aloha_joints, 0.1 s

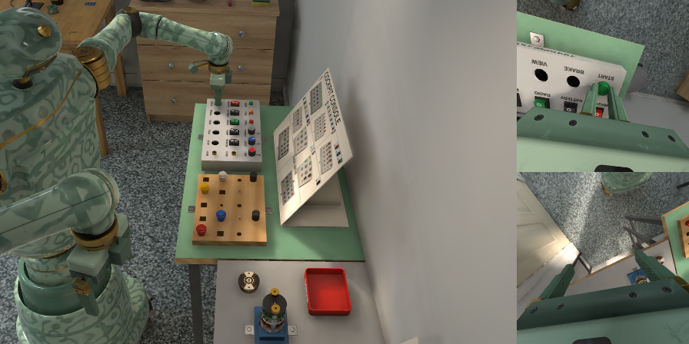R joints 148 59 -120 111 -102 116 -172, 425 -307 260, 0 0 -100, 0 100 0, 110. L joints 105 102 -105 100 117 -99 45, 320 593 41, -1 0 -100, -28 96 1, 19. Torso joints 297. Base. Camera 763 -707 969, -16 72 -68, 96 26 5
[1.837, 1.787, -1.832, 1.747, 2.042, -1.722, 0.779, 0.17, 2.583, 1.029, -2.102, 1.930, -1.781, 2.019, -3.010, 1.00, 0.297, 0.000, 0.000, 0.000]

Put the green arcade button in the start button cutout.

[1.836, 1.783, -1.821, 1.746, 2.057, -1.746, 0.792, 0.30, 2.582, 1.033, -2.103, 1.932, -1.782, 2.018, -3.011, 1.00, 0.297, 0.000, 0.000, 0.000]
